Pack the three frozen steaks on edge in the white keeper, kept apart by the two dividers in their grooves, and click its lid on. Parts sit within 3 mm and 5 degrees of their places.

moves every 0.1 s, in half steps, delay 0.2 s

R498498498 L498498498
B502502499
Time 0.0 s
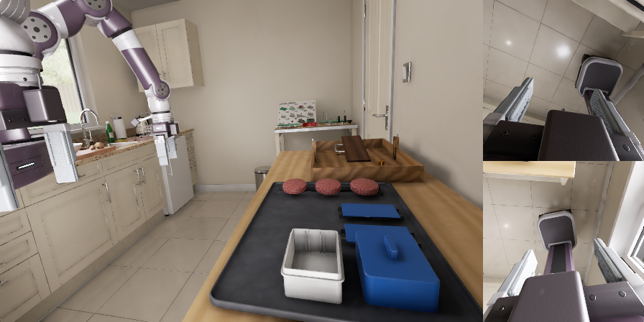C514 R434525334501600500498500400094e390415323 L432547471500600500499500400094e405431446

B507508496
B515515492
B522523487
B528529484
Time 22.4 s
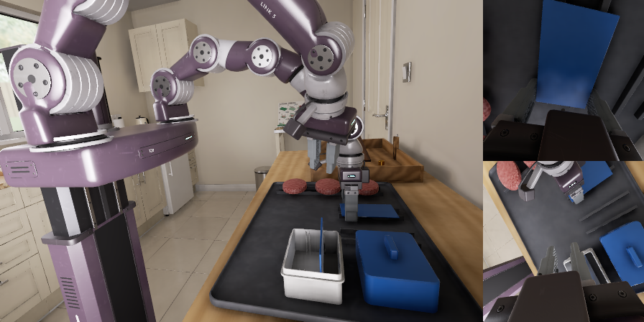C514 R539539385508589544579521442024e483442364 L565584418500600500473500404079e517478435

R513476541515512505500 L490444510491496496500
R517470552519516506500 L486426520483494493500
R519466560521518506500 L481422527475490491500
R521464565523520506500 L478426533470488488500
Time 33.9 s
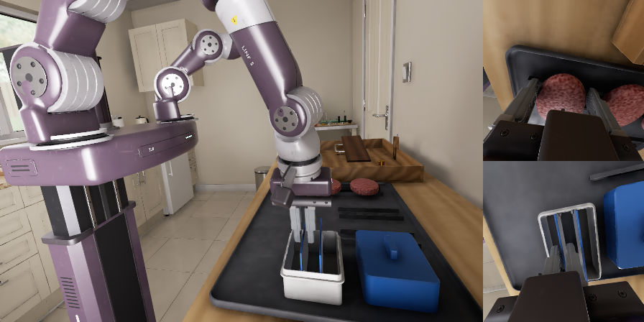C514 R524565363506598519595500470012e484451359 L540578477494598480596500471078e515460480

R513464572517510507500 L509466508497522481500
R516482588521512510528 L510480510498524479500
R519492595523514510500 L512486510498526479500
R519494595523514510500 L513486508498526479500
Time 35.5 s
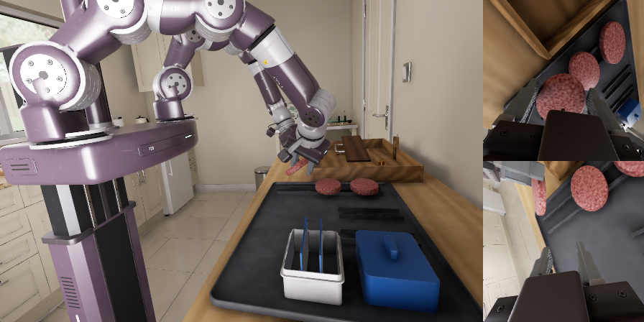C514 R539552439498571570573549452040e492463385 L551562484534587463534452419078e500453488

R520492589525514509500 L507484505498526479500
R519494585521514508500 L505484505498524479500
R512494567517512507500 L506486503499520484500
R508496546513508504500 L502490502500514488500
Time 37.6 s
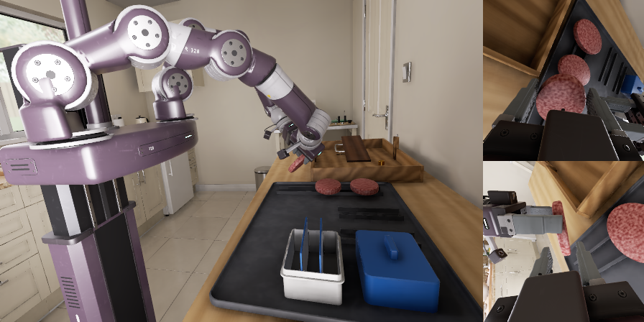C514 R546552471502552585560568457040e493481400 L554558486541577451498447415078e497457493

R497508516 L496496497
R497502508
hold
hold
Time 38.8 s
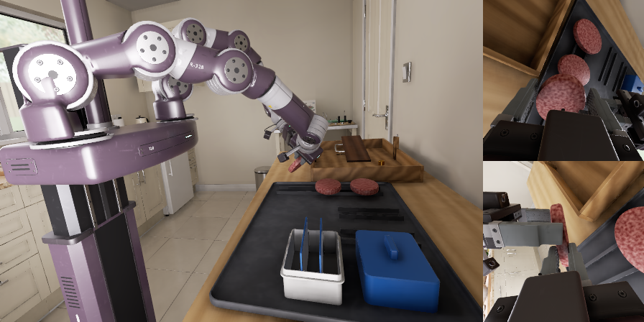C514 R547556477501553585559568457018e493488403 L554558486541577450497447415093e497457493

L496494499
L488480508
R497496493 L480464519500498500500
R494492475496496497500 L475452526501492504500
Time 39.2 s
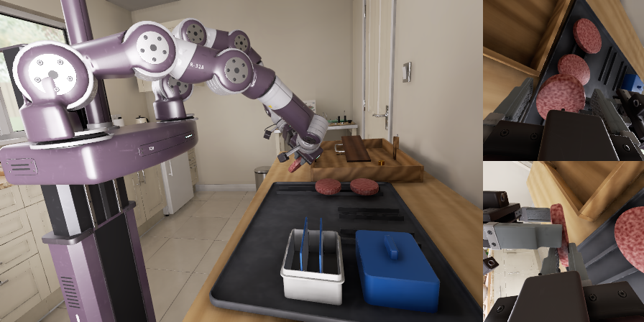C514 R547556477501553585560568457018e493488403 L554558486540577450497447415094e497457493

R491488452489492496500 L475452524502486509500
R486482422481488494500 L491476506504480513500
R484480397477486494500 L508504487505474517500
R484478387473484493500 L516516477505472519500
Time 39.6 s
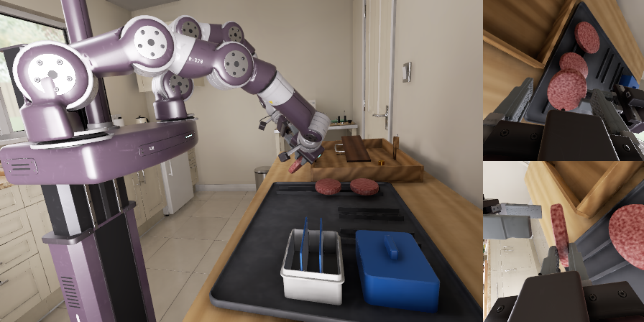C514 R546555472500556583562565456018e494484401 L550549491541578453504448415094e492449494

R484478389473482493500 L518518477505470517500
R484476389473482493500 L516520479507470518500
R482478387473484493500 L514520478507470518500
R482476387471484493500 L513520476505470517500
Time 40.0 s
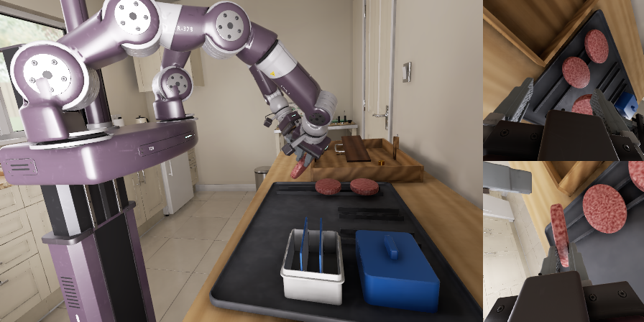C514 R543551449495571570570552452018e494468392 L553552488538585465529453417094e495447488

R482476387471484493500 L515520476505470519500
R484478387473484493500 L515518476507472520500
R486478386473482493500 L515518476507472518500
R486476386471482493500 L515518476505470517500
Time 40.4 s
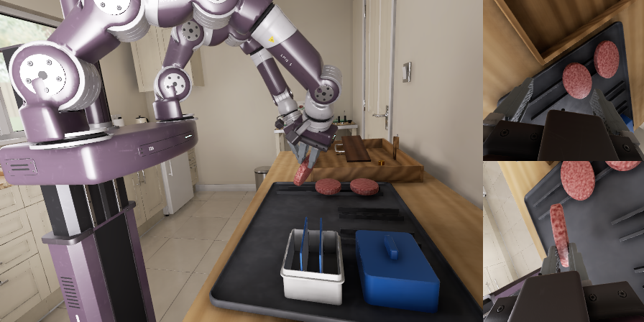C514 R540547424493585553579537451018e491456383 L557557483532592477553462424094e502447482

R484474387471484493500 L513518476505470517500
R484474385473484493500 L513518476505470517500
R484478385473484493500 L513518476505468517500
R487482384471484493500 L513518476505468517500
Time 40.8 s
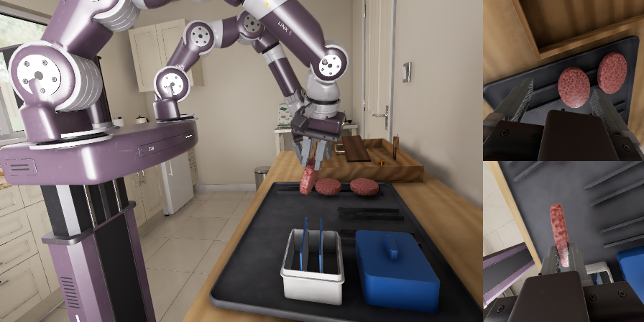C514 R537542400493594533586522454018e486446376 L560562478522597487573475437094e510448476

R487486384471484493500 L513518476507470518500
R486492386473484493500 L513518476507472518500
R485498392473484493500 L513516476505472517500
R490508419479488494500 L510512481504476513500
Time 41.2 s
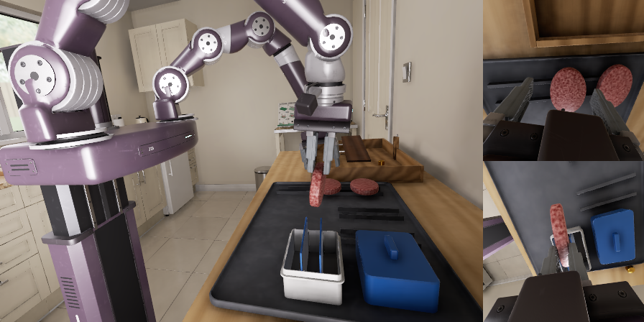C514 R535539374496599512592508462018e482440369 L564567473510599496589489455094e517453470

R493516452486494497500 L504508489502484509500
R496512479 L501502494502492502500
R497502493
L496498499500500500500
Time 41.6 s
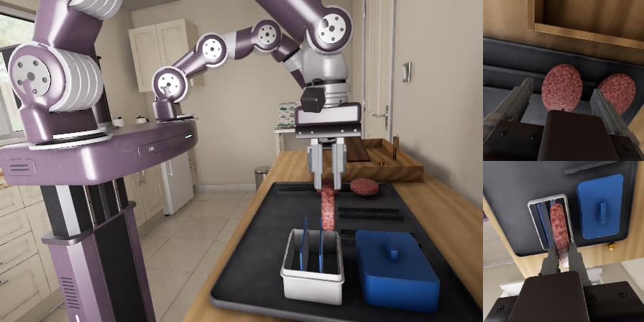C514 R533541357499600497595500469018e480439364 L566570469500600500596500471094e521460466

hold
L498498500
R498500500
R498504502500498500500 L498504500
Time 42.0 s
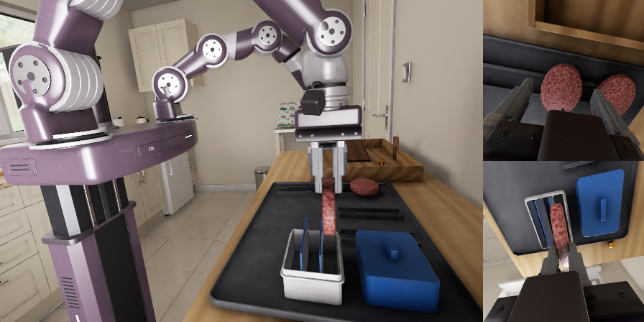C514 R533542356499600496595500469018e481440364 L566570469499600500596501472094e521460466

R498508502 L498510500
R498514500 L498514500
R498522500500500498500 L498516500
R498536500 L498520500
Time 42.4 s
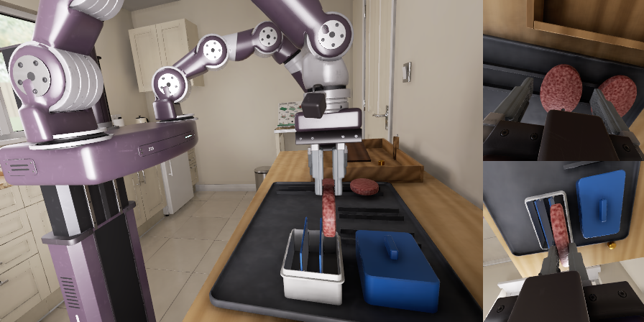C514 R533543356499600495595500470018e481440364 L566571469499600500596501471094e521461466

R496546499500502500500 L498524500
R496550501 L498524500
R498548502 L498520500
R498540500500502498500 L498514500
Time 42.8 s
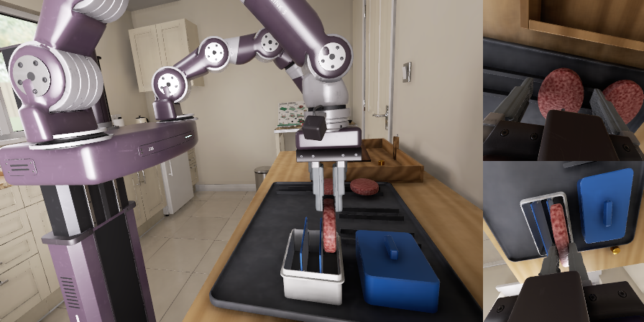C514 R533551356499600496595500469018e484445364 L567576469499600500596501471094e523465466

R496532499 L498510500
R496520499 L496508499
R498510500 L496504499
hold
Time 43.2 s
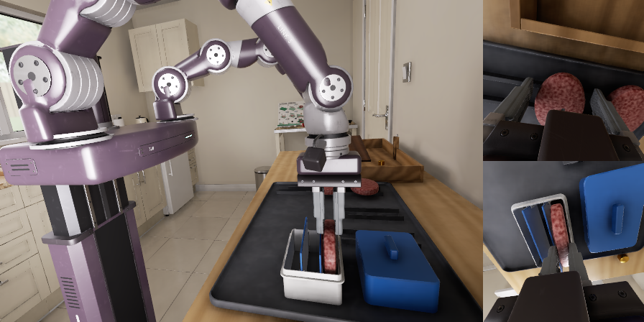C514 R533561356499600496595499468018e487452364 L567581469499600500596501471094e523469466

hold
R496498499500500500510 L498498498500500500460
R496498499500500500503 L498498498500500500460
L498498500500500500460
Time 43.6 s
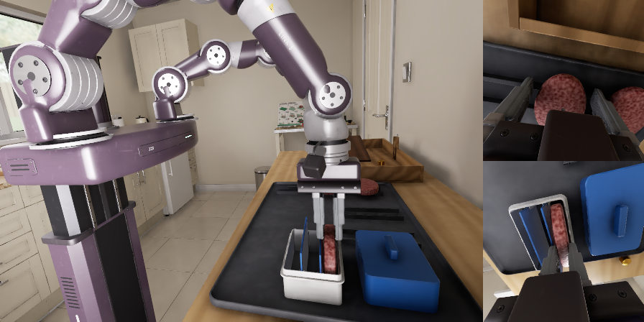C514 R533563356500600496595499468018e488453364 L566581469499600500596501471094e524469466

L498498500500500500490
R498496500 L498494500500500500490
R500482502 L498482500500502500490
R500468512502502500500 L498468502500502498500
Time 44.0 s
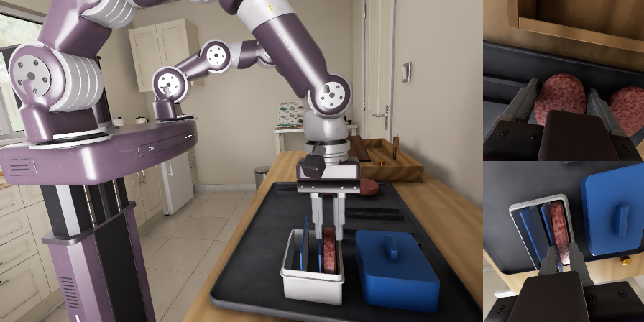C514 R533563356499600496595499468021e488453364 L567581469499600500596501471078e524469466

R499466540511508504500 L493454507499510494500
R501468571521514508500 L490448510496520489500
R503478592525518509500 L489458514497526485500
R506486599527520509518 L490472519497528483500
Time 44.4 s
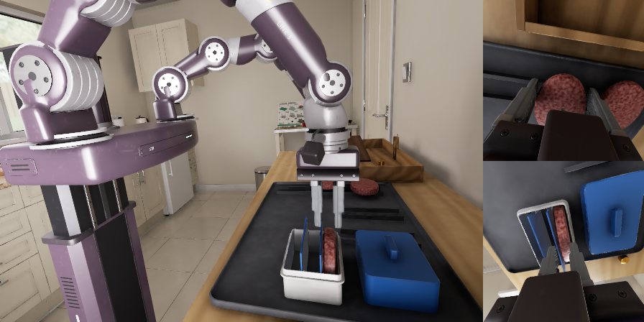C514 R533557361498600499594501466021e487449365 L566576470502600500595498468078e522463466

R506490601529520509500 L489478516495530483500
R506488601529520509500 L489478516495530483500
R506488603529520509500 L487478516495530483500
R506488603529520507500 L485476516495530483500
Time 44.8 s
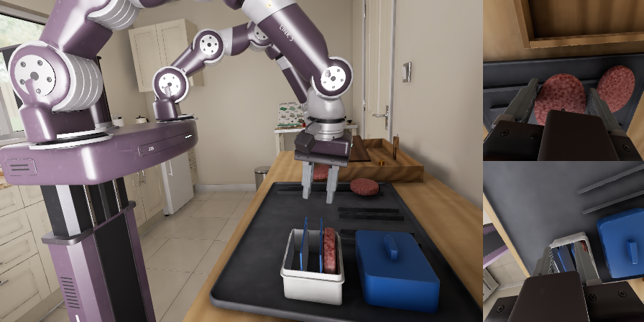C514 R535554382493598519588515455039e488450370 L564569473514599495585486449078e517454471

R506486601529520507500 L487476518497530483500
R506486599531520510500 L487478516497530483500
R508488599531522510500 L485478514495530481500
R508488599529522507500 L485476514495530481500
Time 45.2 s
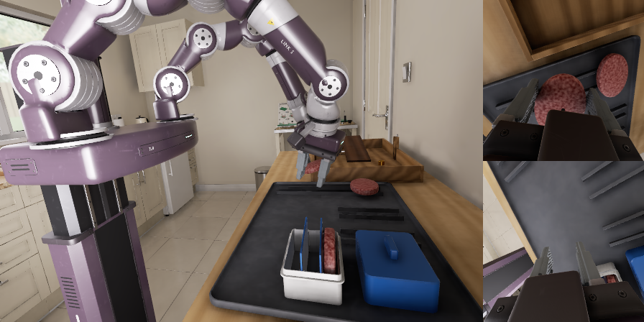C514 R536551405491591540579531447039e490453376 L562564477525596487568473432078e511450476

R508484599529520507500 L487476514497530481500
R506486599529520507500 L487476516497530481500
R508486599529520507500 L485478516495530483500
R509486597529520509500 L485478514495530483500
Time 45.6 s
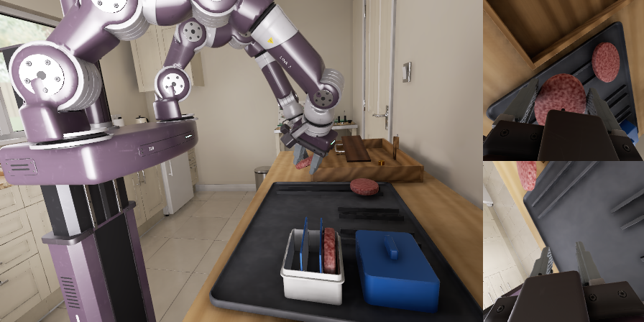C514 R539548427492580559568548444039e491458383 L560560480535591477547462420078e503450481

R511484598529522509500 L485476514497530481500
R511484596529522507500 L485476514497530483500
R507484593529520507500 L483478513497530483500
R508486589527518507500 L485480514497528483500
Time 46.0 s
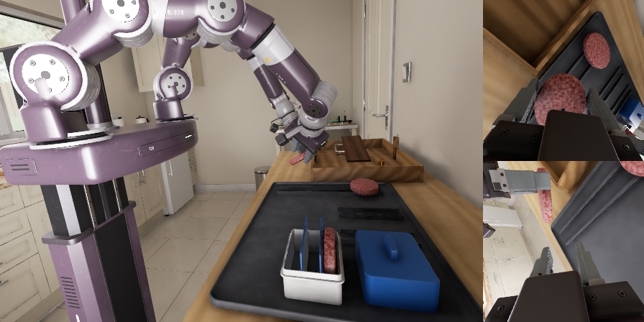C514 R541545449497566575556564446039e492464390 L557555484541585466521455413078e496450486

R507488570521516506500 L488482510496522487500
R504490547515512505500 L491486506498516491500
R500494522510506502500 L493492503
hold
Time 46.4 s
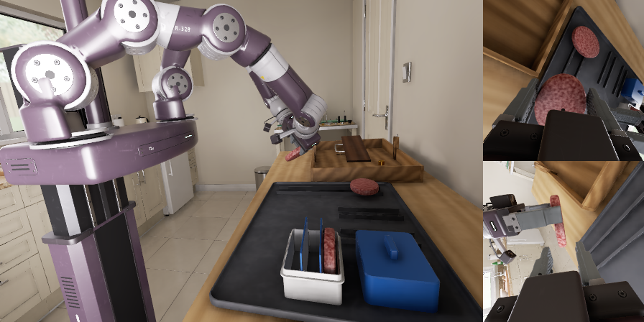C514 R544542468504551586545576453039e491470397 L555551487542579455498452413078e493451490

L496496497500500500500
hold
R498500502
R497506514
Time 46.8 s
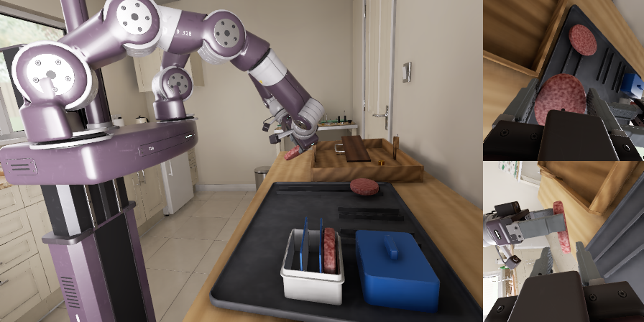C514 R544542471506547588543578455039e491472399 L554550488542578454494451413078e493451491

R499514526500502498500
R498518532
R498516532
R499512526
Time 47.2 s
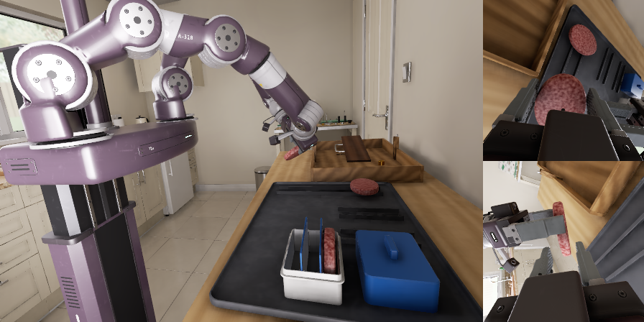C514 R544544474507547588543578455039e491474401 L554550488542578454494451413078e493451491

R499508516
R499502508
hold
R496498497
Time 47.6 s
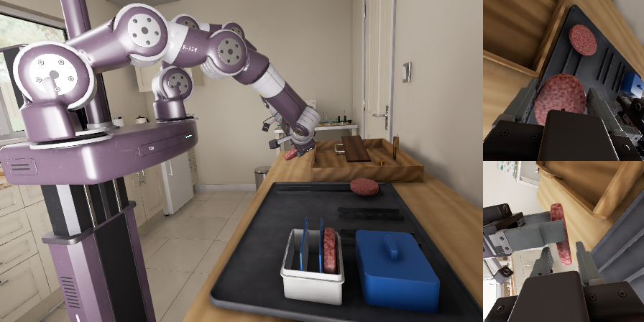C514 R545547480507547588544578455039e491479404 L554551488542578454494451413078e493451491

R496498497500502500460
hold
hold
hold
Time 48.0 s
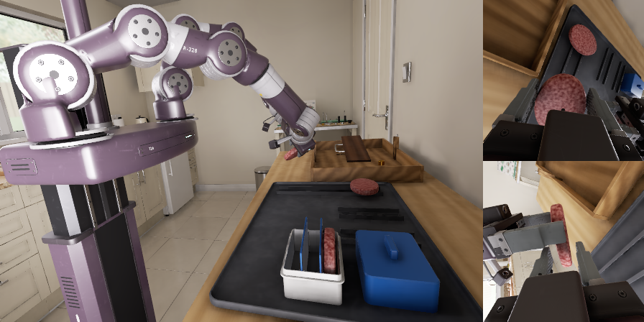C514 R545547481508547588543578455038e491479404 L554550488542578454494451413078e493451491

L498498498500500498516
hold
L496498499500500500500
L496498499
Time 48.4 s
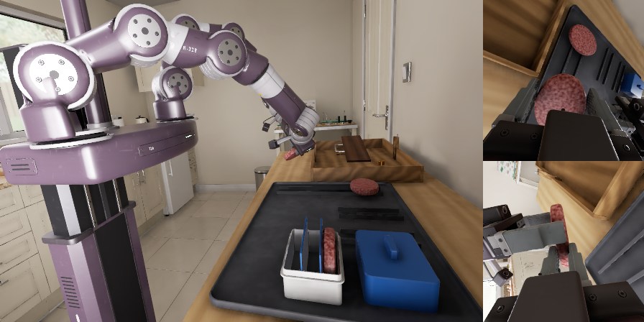C514 R545547481508547588543578454018e491479404 L554551488543578454494451413092e493452491

L496494499
L488480508
R495496493500498498500 L481466517
R491496474496494497500 L478454518499494504500
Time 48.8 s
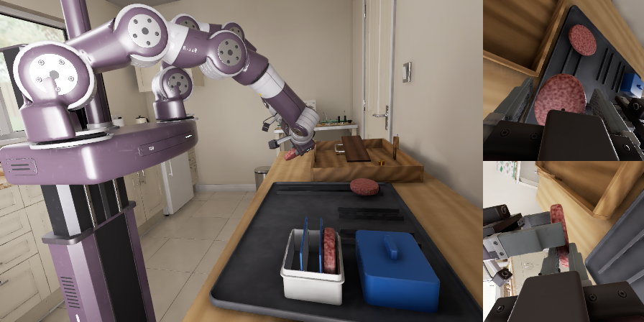C514 R545547481508547588543578454018e490479404 L554550488542578453494451413094e493451491

R485494450489490496500 L484452511501486508500
R478492423481486492500 L504478491502480513500
R474492400475482491500 L526508468501474514500
R473490389471478491500 L537524456501470514500
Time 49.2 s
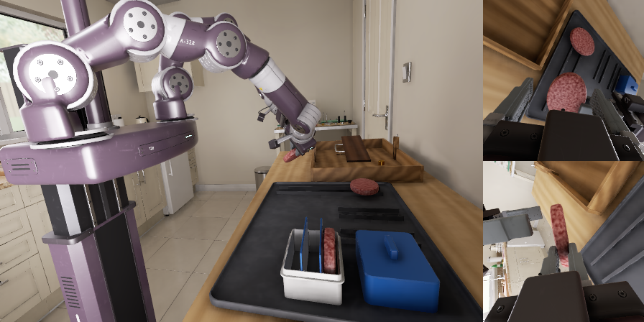C514 R543547473505552585548574452018e491476402 L551541492543580457502452413094e488444490

R473490389469476490500 L539526454501470514500
R472492389469478492500 L537524456501470516500
R470492389471478493500 L534524457501470516500
R470490387471478491500 L535526456503468515500
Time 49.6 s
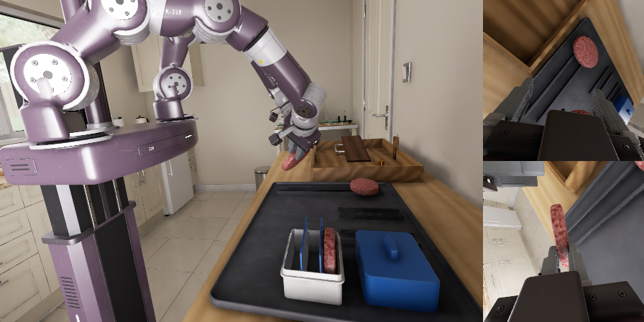C514 R537546450497570572560558446018e490462393 L559547483541585467527454415094e493444484

R472490387471478491500 L537526454503468515500
R472490385471476491500 L537524456501470514500
R472490385469476490500 L535524456501470516500
R474488387469478492500 L535526456501470516500
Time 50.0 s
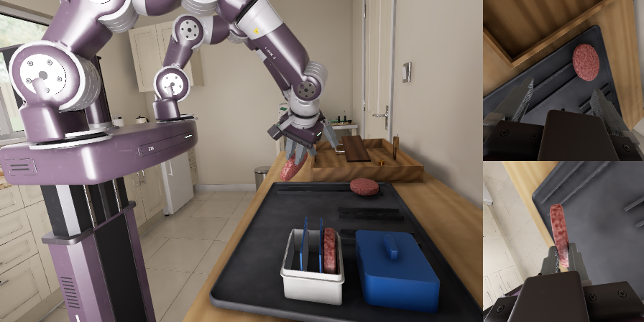C514 R532544425493584554573542445018e486451384 L567553473536591478552461424094e503446476

R474488387469478492500 L535526456501470514500
R474488387471478491500 L535524456501468514500
R472488385471478491500 L535524454501468514500
R475488384469478490500 L535524454501468514500
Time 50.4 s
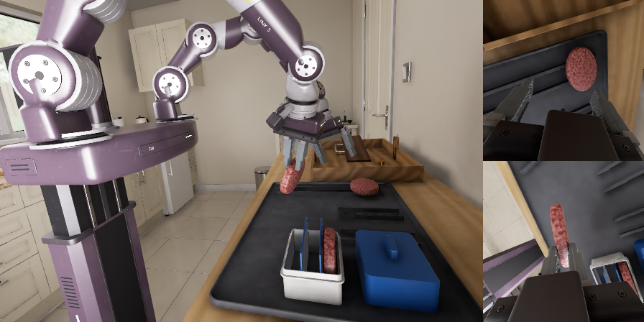C514 R526542400492594532584524451018e481442377 L576559464528595486572470438094e514450469

R474486385469478490500 L533524455501470514500
R476488388471480491500 L532522457501470514500
R476492396473480493500 L530522457501470514500
R483504424479484494500 L525518466500478510500
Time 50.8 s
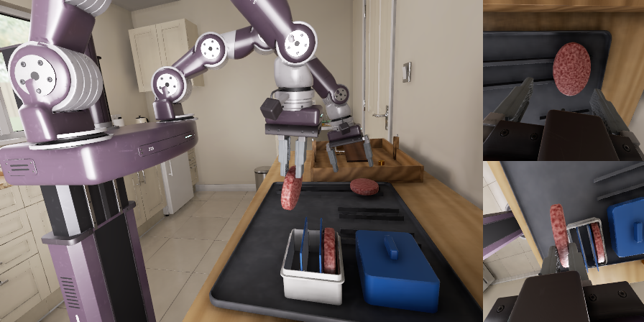C514 R521540375496599510592508461018e475435371 L584565454518598493588481456094e521460460

R490514453487490496500 L516512477501484506500
R494510479492496499500 L506504489
hold
hold
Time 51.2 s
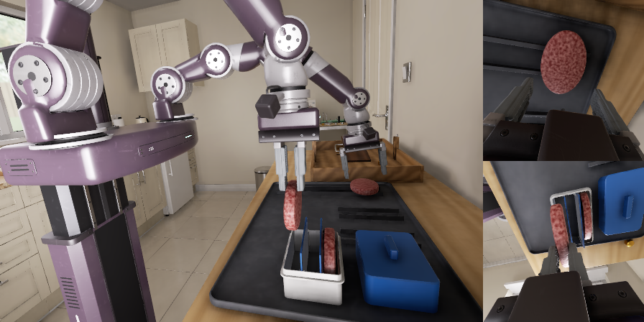C514 R519542361499600497595500470018e472433366 L589569448511599497595489471094e525472454

hold
L498498500
R498502498e498510500 L498500500
R498506500500502498500 L498506500
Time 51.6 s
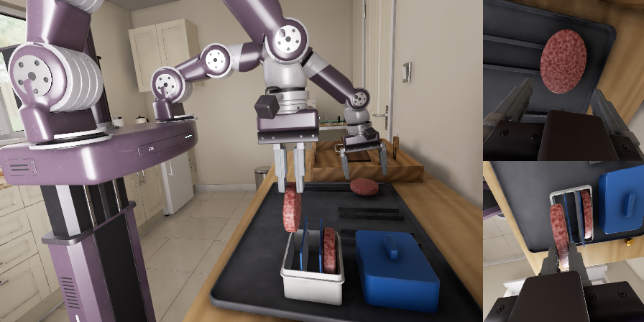C514 R518542361499600496595500470018e472433367 L589569448512599497595488471094e525472454

R498512502 L498510500
R498518502 L500512500
R498530500 L498520502
R498540500502498500500 L498524500
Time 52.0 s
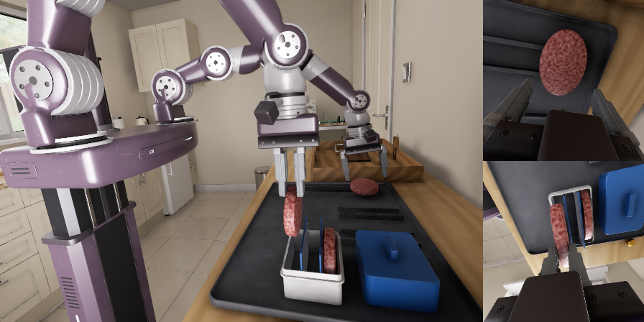C514 R518544361500600496595499469018e472435367 L589571448512599497595488471094e525474454

R498548500 L498524500
R498550500500498498500 L496522499
R498546500 L498518500
R498536500 L498514500
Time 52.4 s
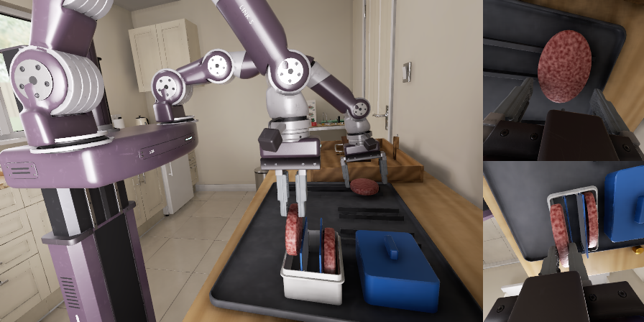C514 R519554361499600497595500470018e477441366 L589576448511599497595488471094e526478454

R498524500 L498508500
R498514500500498500500 L496504499
R498506500 L496502499
hold
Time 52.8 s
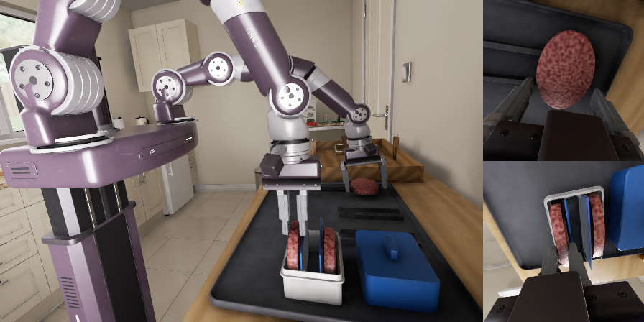C514 R519562361500600496596499471018e481446366 L589579448511599497595488471094e526482454

R498498502
R498498502500500500510 L498496502500500500460
R498498500500500500503 L498498502500500500460
L498498500500500500460
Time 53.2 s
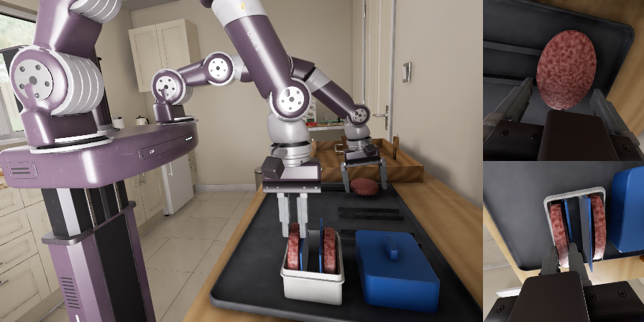C514 R519563361500600496596499471018e481447366 L589580448512599497595488471094e526482454

L498498500500500500490
L498496500500500500490
R498488500 L496482499500500500490
R498476502500502500500 L496466497498498500500
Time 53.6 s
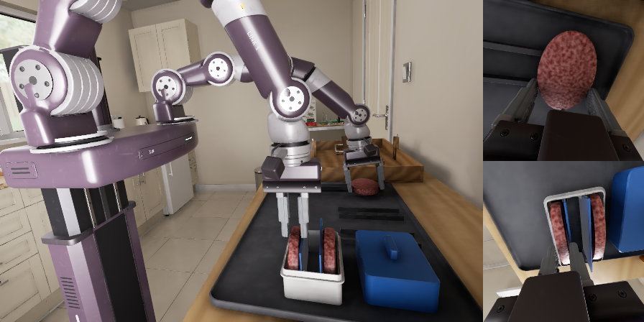C514 R519563361500600496596499471021e481447366 L589580448511599497595488471079e526482454

R503466507504506499500 L492452490491490502500
R508460514510508500500 L485446483485482503500
R515462519514512499500 L482454478481476505500
R518470522514514499519 L480466476479474506500
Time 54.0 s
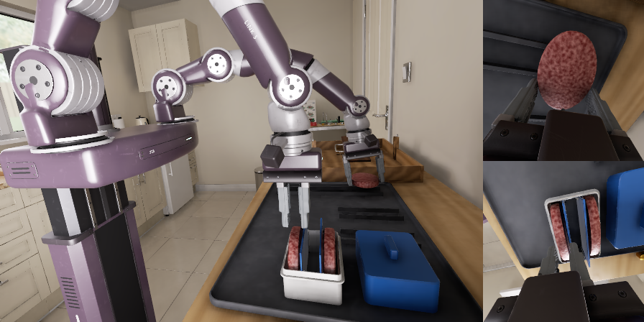C514 R520557362500600499595500469021e479444366 L588572446511599493596488476079e525477455

R520476522514514499500 L480472474479474506500
R518478524516514499500 L482472474479472506500
R518478522516514499500 L482472474477472506500
R518476522516516499500 L480470474477474506500
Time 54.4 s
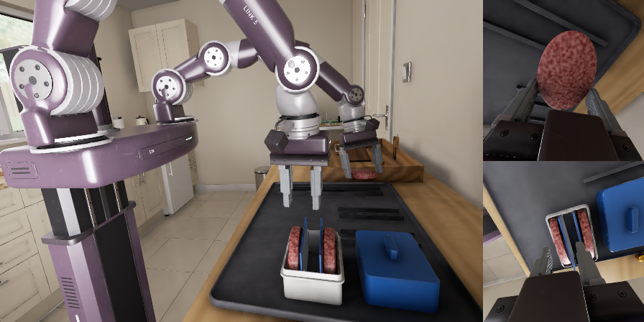C514 R524551367501600510591503459040e478442365 L585565441510597479599490498079e524468456

R518476522516516499500 L480470474479474506500
R518478522514514499500 L482472474479472506500
R518478524514514499500 L482472474477472506500
R520476524516514499500 L482472474477474506500
